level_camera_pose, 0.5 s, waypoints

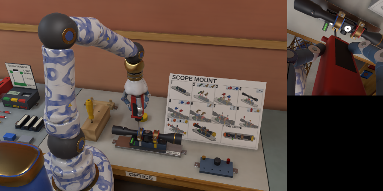R -43 682 883, 1 100 0, 95 -1 -32, 42, tips 0 -25 146, 26 17 146, -25 18 145. Base. Camera 915, -2 57 82, 100 3 0
R489671471501600500595499468042t500500500i500500500m500500500 B500500500

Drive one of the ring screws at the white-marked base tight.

R489670471501600500595499468027t500516493i460488477m538482477
